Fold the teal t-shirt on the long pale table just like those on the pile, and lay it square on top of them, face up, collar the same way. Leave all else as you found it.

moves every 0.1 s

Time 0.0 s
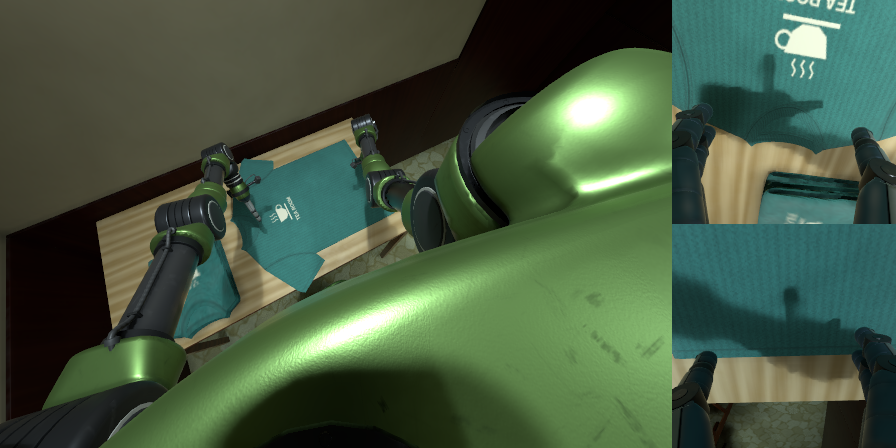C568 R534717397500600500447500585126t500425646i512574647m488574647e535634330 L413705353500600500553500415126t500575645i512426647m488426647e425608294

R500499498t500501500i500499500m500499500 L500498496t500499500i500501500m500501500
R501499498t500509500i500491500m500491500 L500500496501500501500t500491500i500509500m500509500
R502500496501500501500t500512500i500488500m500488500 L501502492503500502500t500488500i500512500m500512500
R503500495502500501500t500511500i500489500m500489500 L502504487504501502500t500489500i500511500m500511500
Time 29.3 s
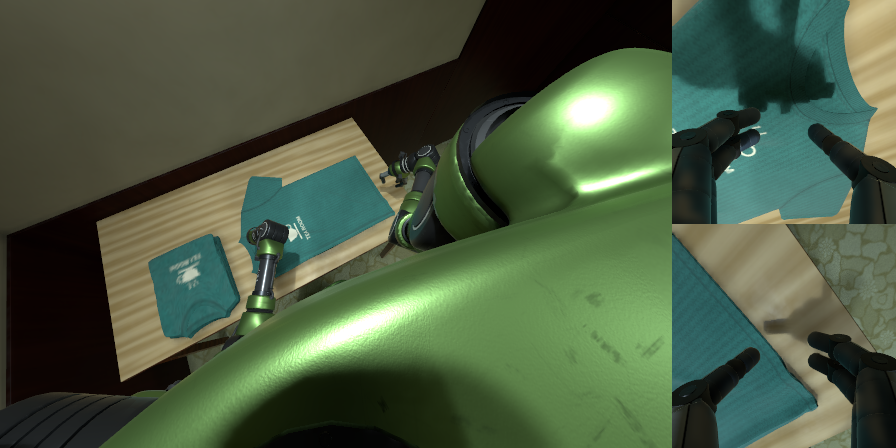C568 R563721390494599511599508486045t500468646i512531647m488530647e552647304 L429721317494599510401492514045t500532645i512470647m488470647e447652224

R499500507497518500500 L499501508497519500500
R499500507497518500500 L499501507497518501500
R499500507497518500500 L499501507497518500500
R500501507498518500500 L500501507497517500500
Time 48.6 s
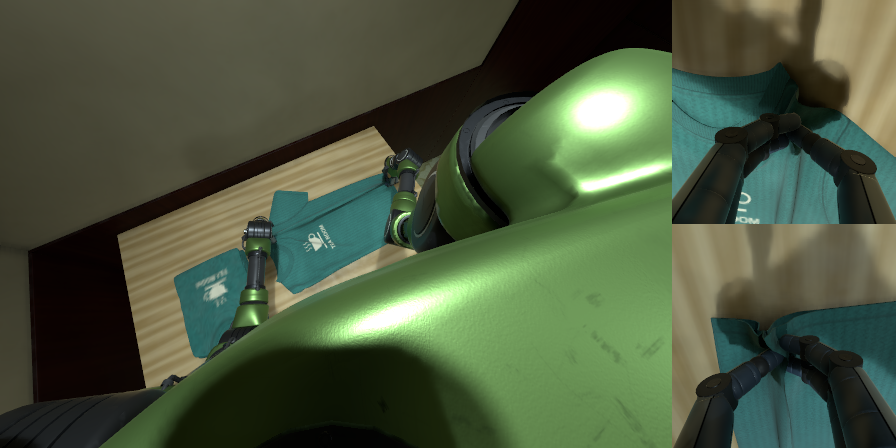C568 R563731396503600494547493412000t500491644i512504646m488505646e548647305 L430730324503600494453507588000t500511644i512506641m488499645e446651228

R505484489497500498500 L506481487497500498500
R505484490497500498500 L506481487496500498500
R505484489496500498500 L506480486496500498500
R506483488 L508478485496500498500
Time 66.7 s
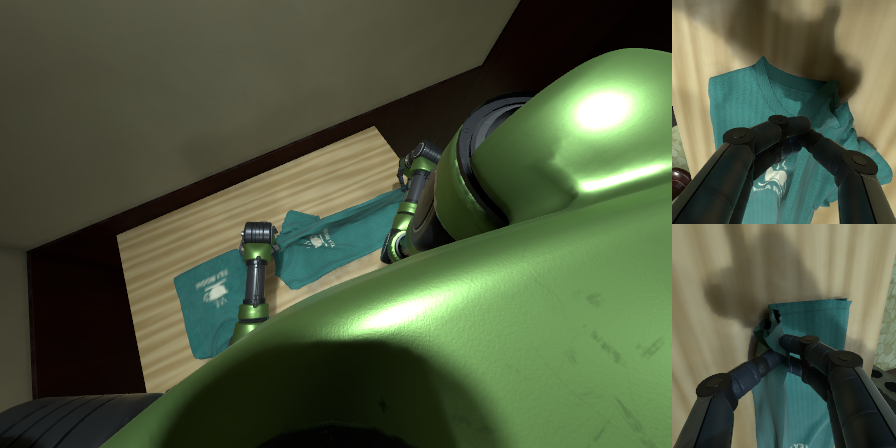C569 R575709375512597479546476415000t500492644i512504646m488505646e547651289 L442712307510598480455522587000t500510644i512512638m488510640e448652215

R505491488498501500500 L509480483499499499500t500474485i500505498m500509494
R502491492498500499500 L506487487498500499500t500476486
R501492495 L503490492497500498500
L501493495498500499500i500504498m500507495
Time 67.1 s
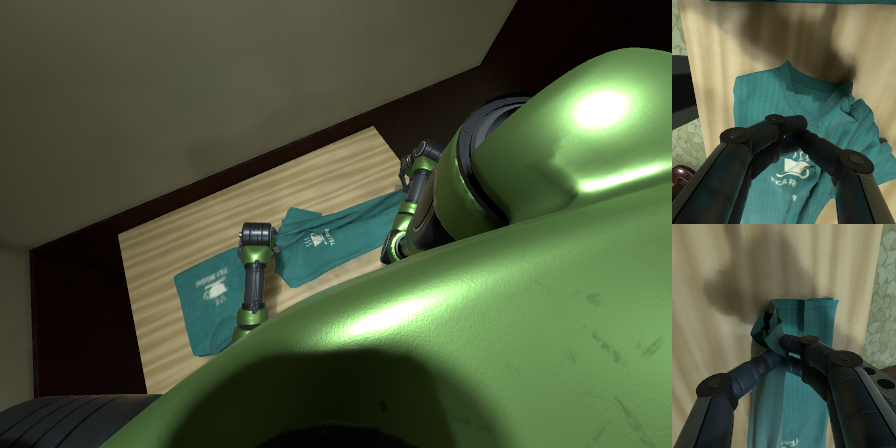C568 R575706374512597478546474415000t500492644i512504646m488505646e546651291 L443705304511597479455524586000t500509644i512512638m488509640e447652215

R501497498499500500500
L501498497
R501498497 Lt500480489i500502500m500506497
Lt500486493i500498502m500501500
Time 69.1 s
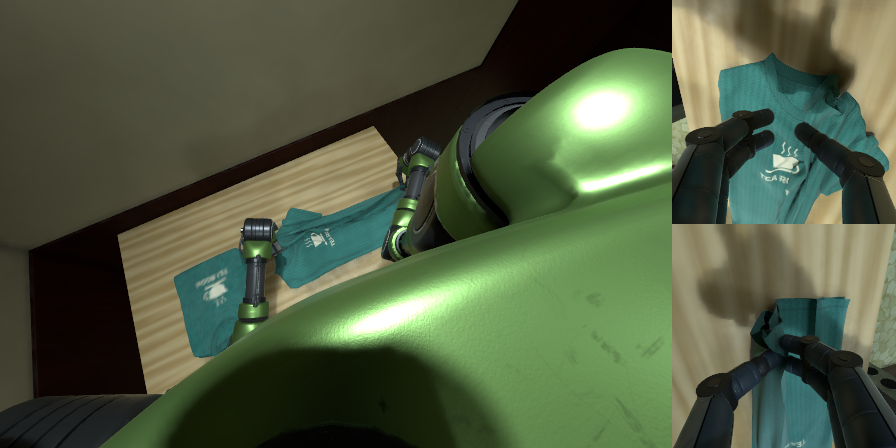C568 R573709378513596476546473415000t500492644i512504646m488505646e547650294 L443708310510598482454520587018t500519645i512482646m488484647e447652219

R495507508 L497507511502500501500
R495508508 L497507512503500502500
R495508509 L498507512t500499500i500501500
R494508508 L498507513503500502500
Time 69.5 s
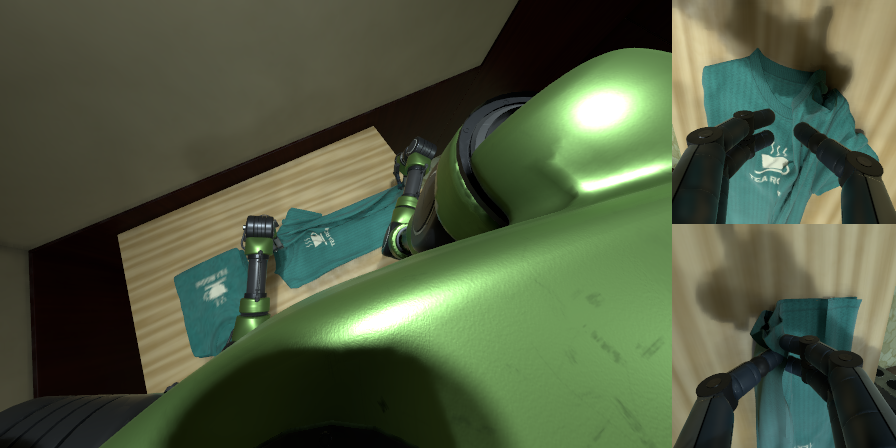C568 R571712381513597477546474415000t500492644i512504646m488505646e547650296 L442710315508598485454517587017t500518645i512483646m488484647e447652222

R494509509 L497508513503499501500
R494510509 L497510514503499501500
R494511510501500500500 L497510515503500501500
R494511510 L497511516503500502500
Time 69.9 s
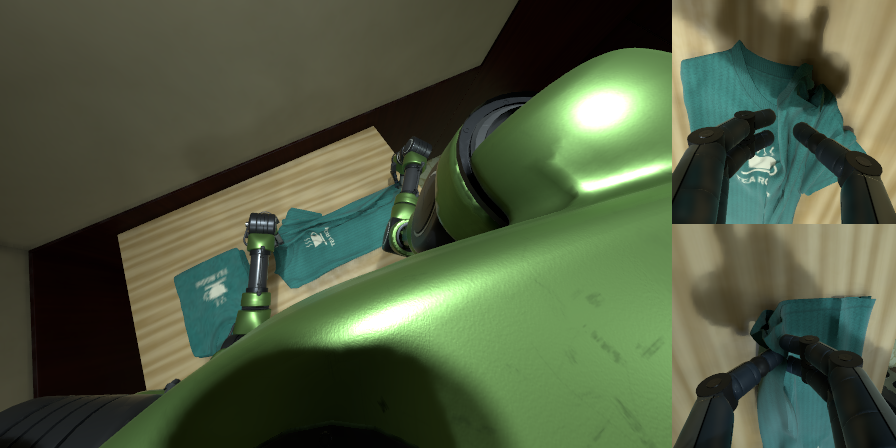C568 R569716385513597477546474415000t500492644i512504646m488505646e547649300 L441714320507599488453514587016t500517645i512484646m488484647e447652225

R493513509501500501500 L497512516504500502500
R494513510 L497512516504500502500
R494513510 L497513515504500502500
R494513509501500500500 L497513515504500502500
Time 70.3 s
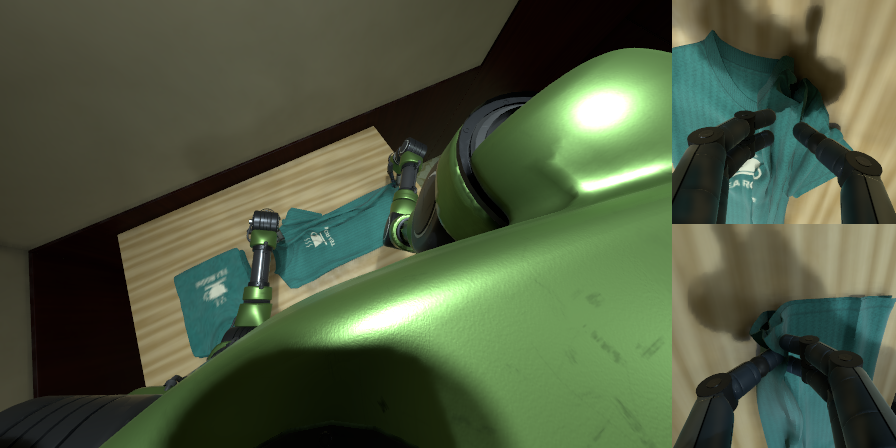C568 R567721389512597478546475415000t500492644i512504646m488505646e548648303 L440718326504600491453510588016t500517645i512484646m488484647e447651229

R494512509 L497513514
R494512508 L497512512503500501500
R495510507501500500500 L497512510503500501500
R496509506 L498511509503500501500
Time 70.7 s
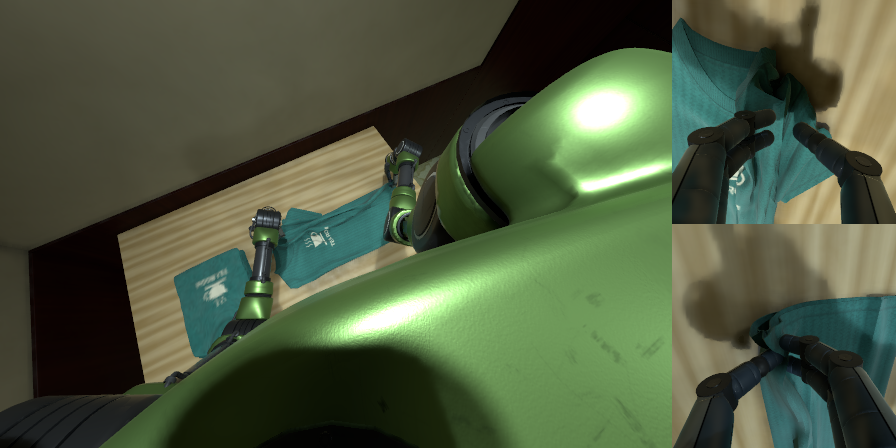C568 R565726392512597478546475415000t500492644i512504646m488505646e548646307 L439723331503600495453506588016t500517645i512484646m488484647e447651233

R497508505501500501500 L499510507
R497508505 L499509506502500501500
R497507505 L499509505502500501500
R497506504501500500500 L499509504
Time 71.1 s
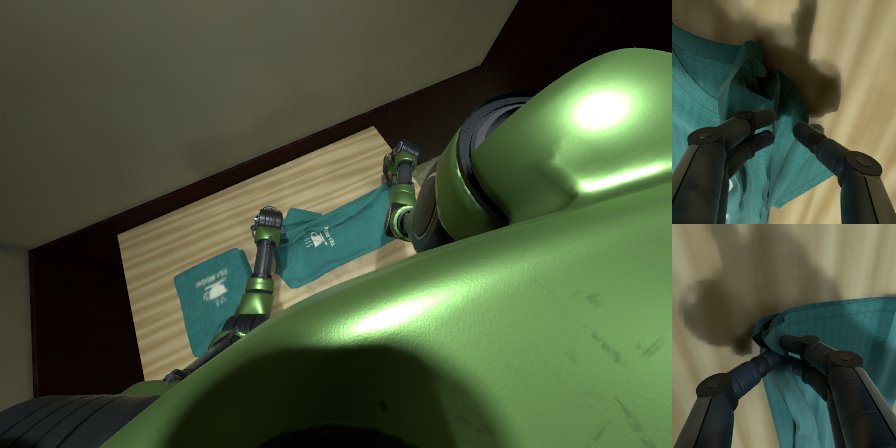C568 R564729394511597479546476415000t500492644i512504646m488505646e548645310 L438727334502600497453504588016t500517645i512484646m488484647e447650236

R497505503 L499509503502500501500
R497505502502500500500 L499509502
R497504502 L499508502
R498503502 L500507501
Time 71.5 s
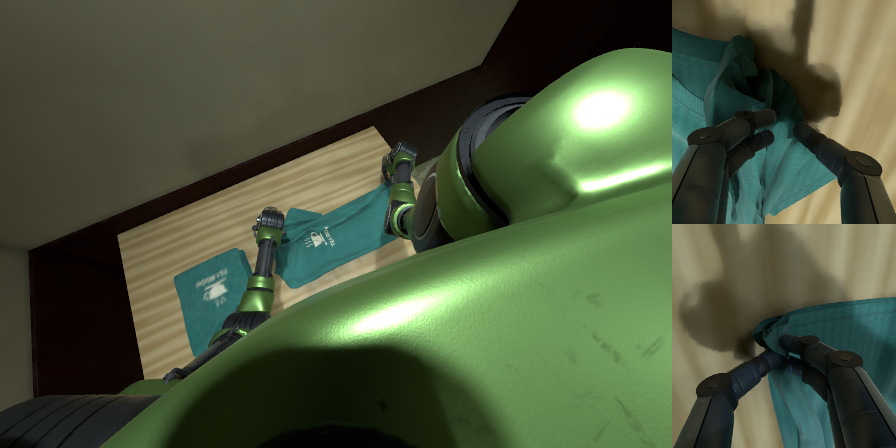C568 R563731396511597480546477414000t500492644i512504646m488505646e548645311 L438730335501600498453502588016t500517645i512484646m488484647e447650237

L500504500501500500500
hold
hold
hold
hold
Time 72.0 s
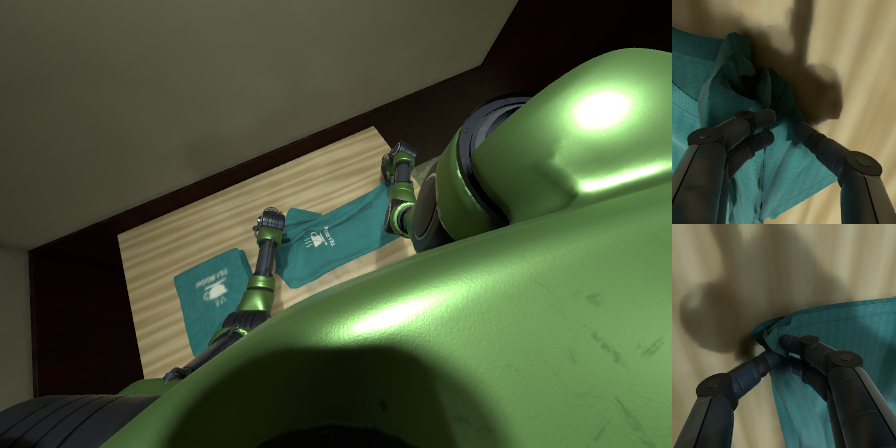C568 R563732396511597480546477414000t500492644i512504646m488505646e548644312 L438731336501600499453501588016t500517645i512484646m488484647e447650238

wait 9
L499500502501500501500
L498500505503500501500
L498501506503500502500
L498502506504500502500
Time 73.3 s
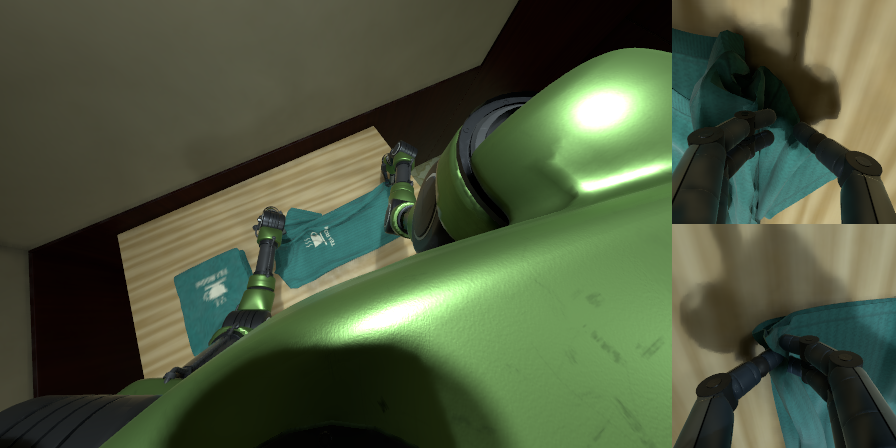C568 R563732396511597480546477414000t500492644i512504646m488505646e548644312 L438731337500600501453499588016t500517645i512484646m488484647e447650238

L498503505
L498503504503500501500
L498503503503500501500
L499504502
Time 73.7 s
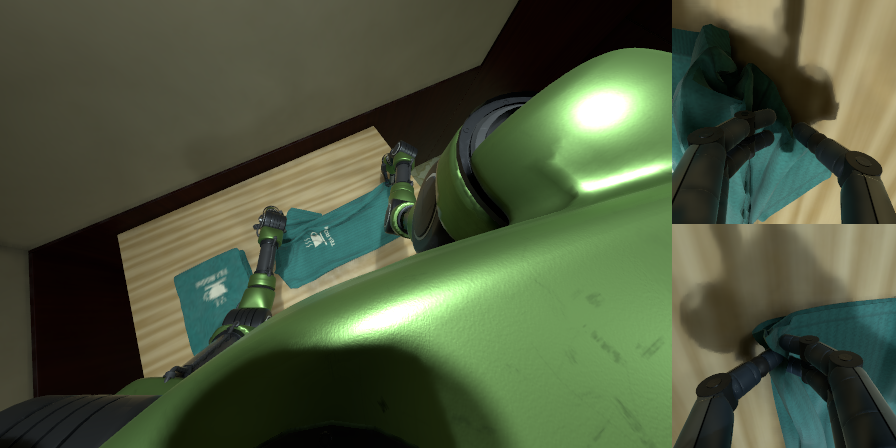C568 R563732396511597480546477414000t500492644i512504646m488505646e548644312 L437733339498600504453495588016t500517645i512484646m488484647e447649239

L499505502502500501500
L499505502502500501500
L499506501502500501500
L500506500502500501500
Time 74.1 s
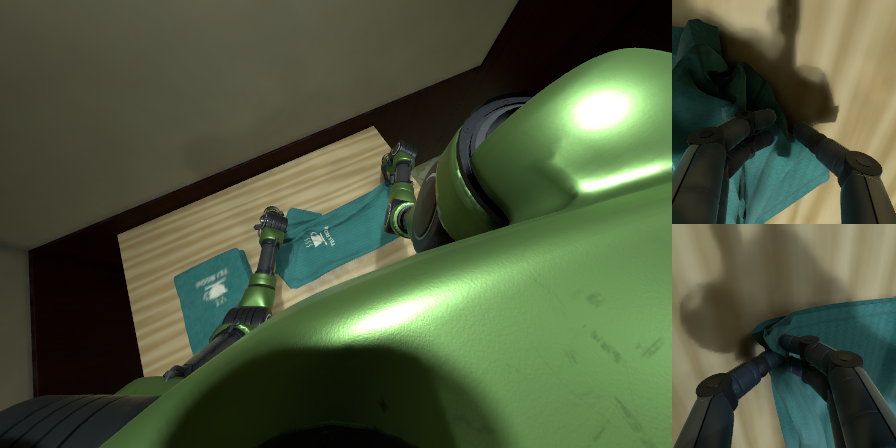C568 R563732396511597480546477414000t500492644i512504646m488505646e548644312 L437735340497600507453493588016t500517645i512484646m488484647e447649240

L500504500
hold
L500500499
hold
hold
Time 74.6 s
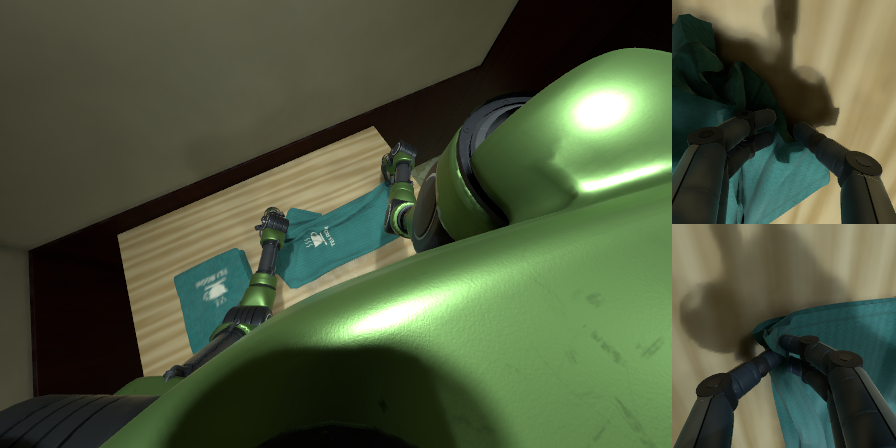C568 R563732396511597480546477414000t500492644i512504646m488505646e548644312 L437736341496600508453491588016t500517645i512484646m488484647e447649241

hold
L500501499
hold
L500501499
L499501499
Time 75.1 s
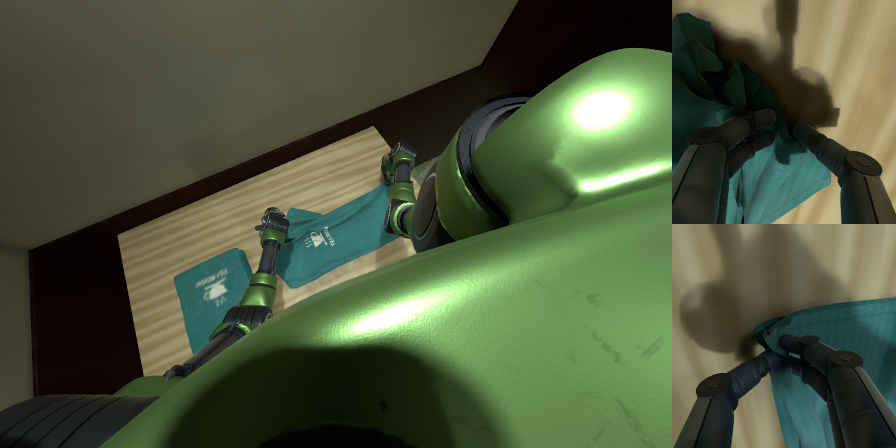C568 R563732396511597480546477414000t500492644i512504646m488505646e548644312 L437736341496600508453491588016t500517645i512484646m488484647e447649241

L499501499
L499501499
L500501499
L500501499
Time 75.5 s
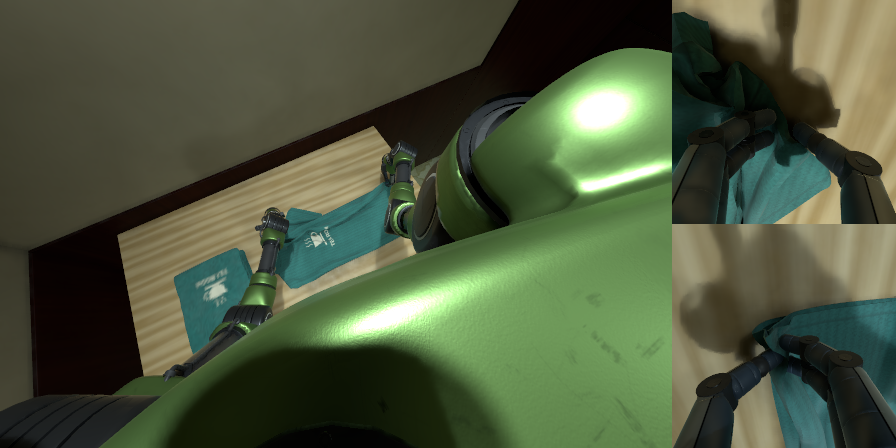C568 R563732396511597480546477414000t500492644i512504646m488505646e548644312 L437737341496600508453491588016t500517645i512484646m488484647e447649241

L500501499
L500501499
L500502499
hold
hold
hold
Li500500501
L499502498
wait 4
L499502499i500499501
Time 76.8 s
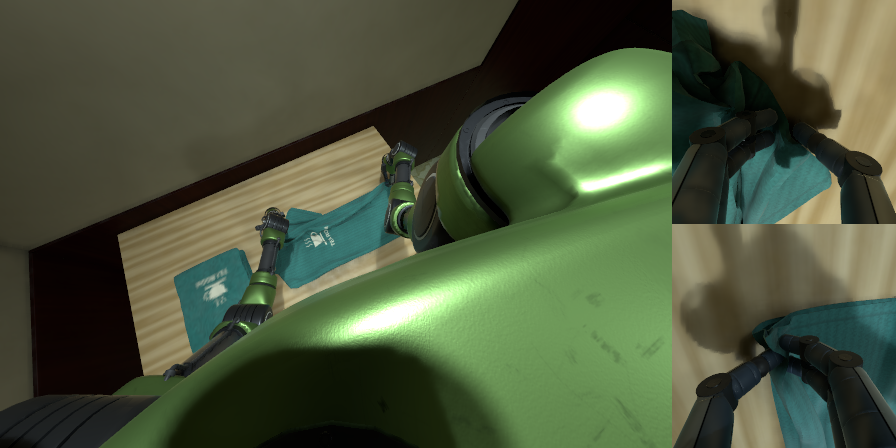C568 R563732396511597480546477414000t500491644i512504646m488505645e548644312 L437737341496600508453492588015t500517645i512485646m488484646e447649242

L498501500m500499501
L497501501i500498501
L496502502
L495502503
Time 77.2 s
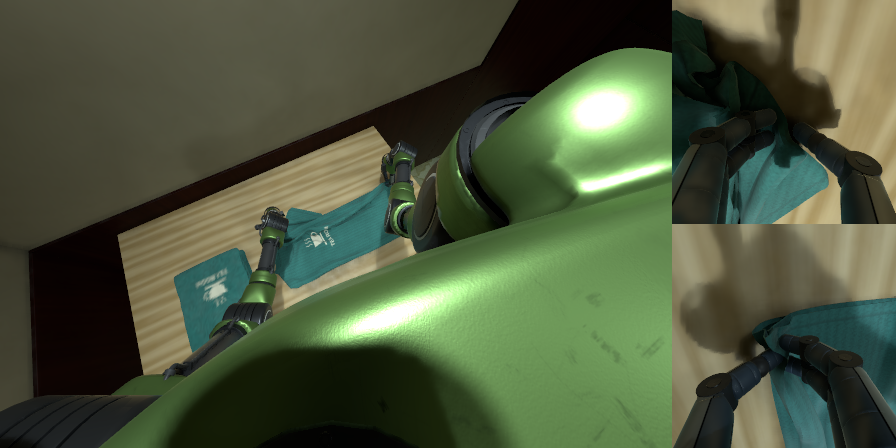C568 R563732396511597480546477414000t500491644i512504646m488504645e548644312 L436737342496600507453492588016t500517645i512484647m488484647e447649243

L494502504
L493501506
L492501507
L491501508
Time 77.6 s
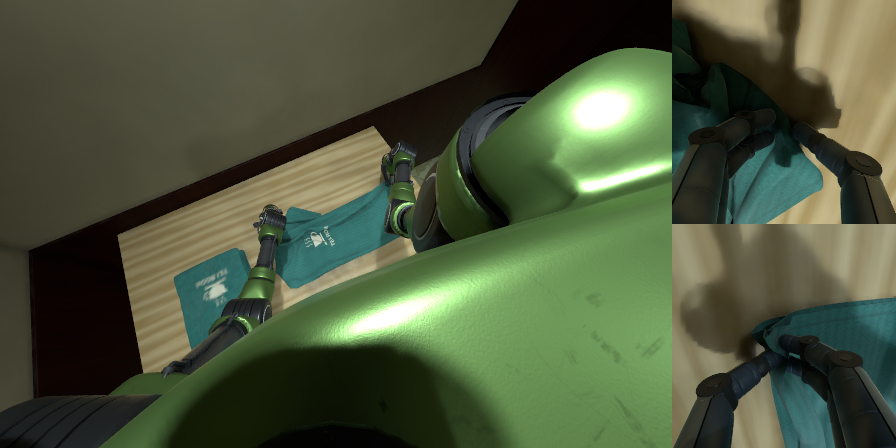C568 R563732396511597480546477414000t500491644i512504646m488504645e548644312 L434737345496600507453492588016t500517645i512483647m488484647e446648246

L490501508
L489501509
L489500510
L488500511i500501500m500501500
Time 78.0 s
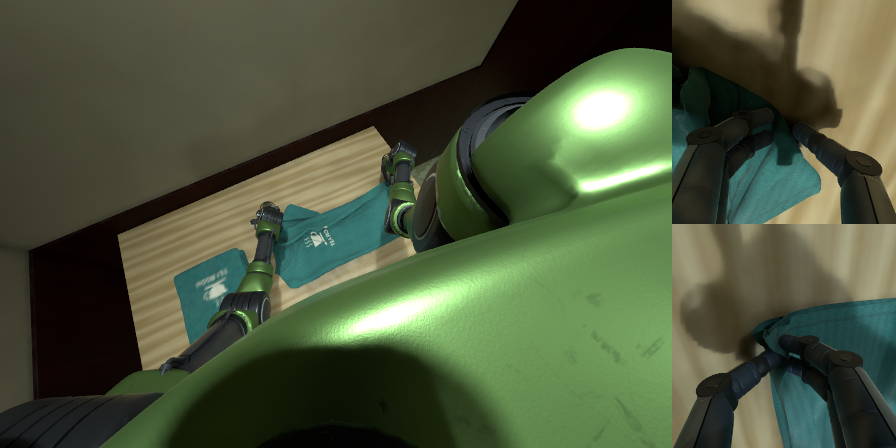C568 R563732396511597480546478414000t500491644i512504646m488504645e548644312 L431737348496600507453492588018t500517645i512481647m488483647e445646250

L488500512i500503499
L488501512
L489500512i500505499
L489499512i500505499m500502499
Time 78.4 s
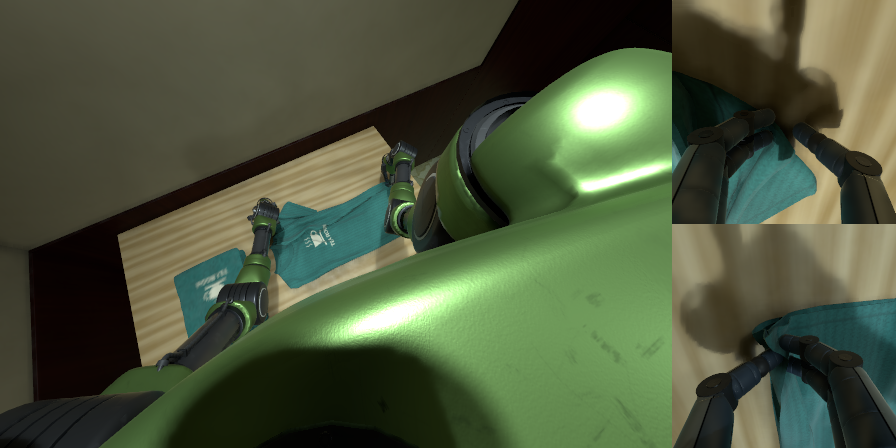C568 R563732396511597480546477414000t500491644i512504646m488504645e548644312 L427737352496600507453492588017t500517645i512484647m488482647e444644255

L489499511i500502500
L489500510
L490500510i500499500m500504499
L491500509
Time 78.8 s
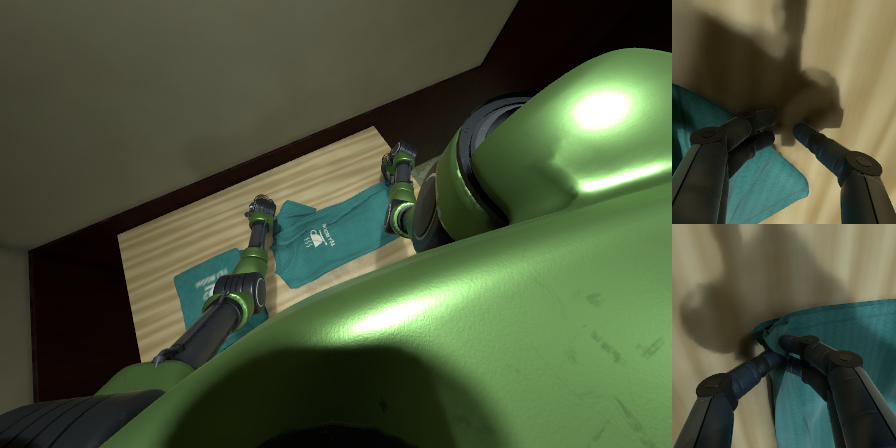C568 R563732396511597480546477414000t500491644i512504646m488504645e548644312 L424737356496600507453492588015t500517645i512485647m488485646e442642260

L492499508m500501500
L492499506m500499500
L493500505
L495500504
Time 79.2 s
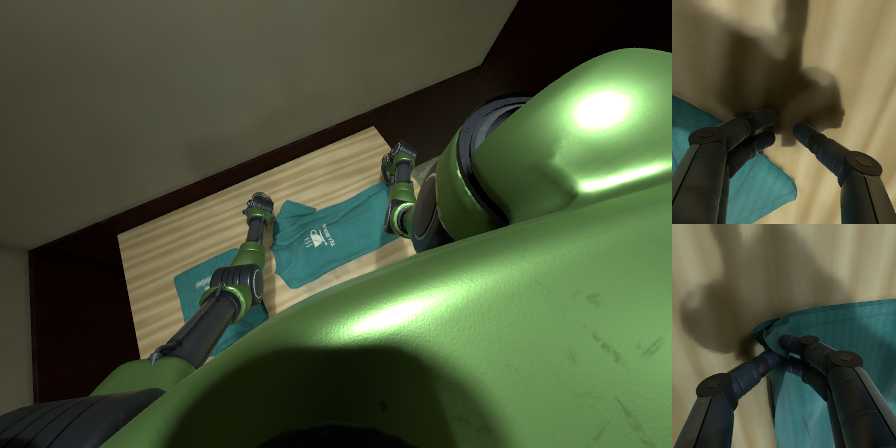C568 R563732396511597480546477414000t500491644i512504646m488504645e548645312 L421738359496600508453491588015t500517645i512484646m488485646e441639264

L496500503
L497500502
L498501501
hold
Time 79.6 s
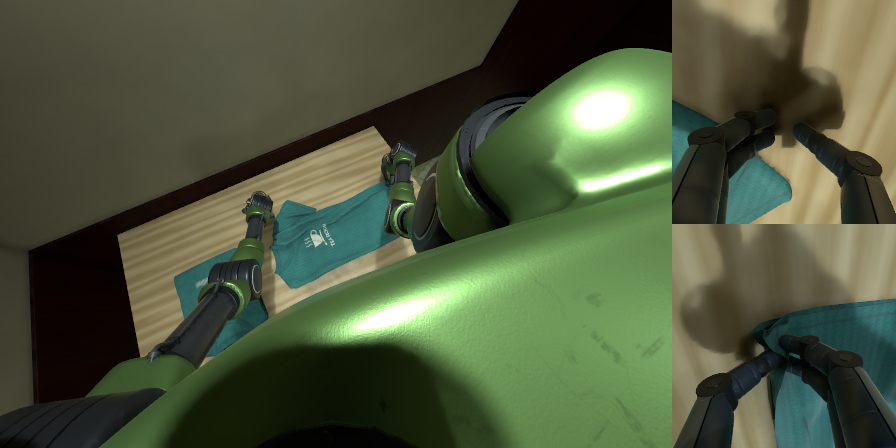C568 R563732396511597480546477414000t500492644i512504646m488504645e548645312 L420738360496600507453492588016t500517645i512484646m488484646e440638267

hold
hold
Lm500500501
Li500500501
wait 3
Lm500499500
hold
hold
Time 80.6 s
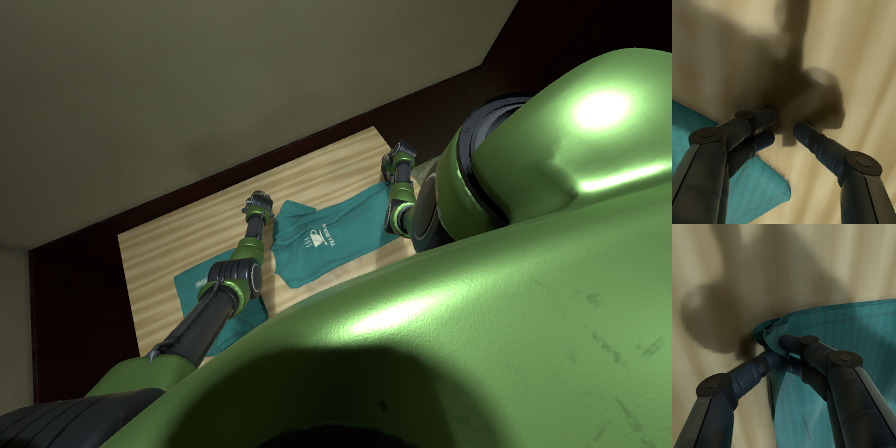C568 R563732396511597480546477414000t500492644i512504646m488504645e548644312 L420738360496600507453492588016t500517645i512484647m488484647e440637268

L499497497t500508500i500491500m500490500
L500493497500499500500t500517500i500480500m500479500
L500489496499499500500t500524500i500468499m500475500
L501487496499500499500t500522500i500475499m500479500
